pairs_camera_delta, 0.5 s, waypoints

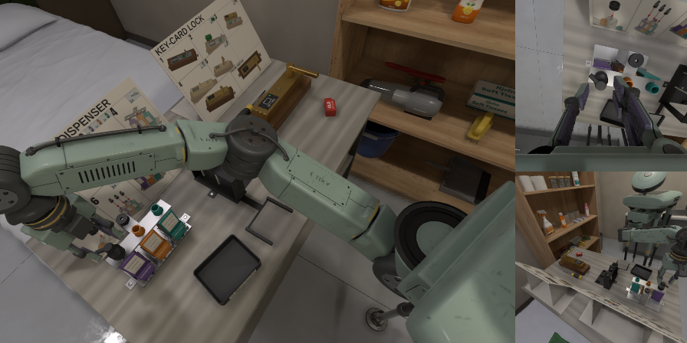R -317 145 567, 9 55 83, 37 -79 48, 40. Base. Camera 1509, -9 -55 -83

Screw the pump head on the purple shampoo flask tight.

position x=+4 y=+26 z=+38 rotation rx=-1.9 ry=-11.9 rz=-18.2 grip=-16 | base forward=+0 left=+0 turn_left=+0.0
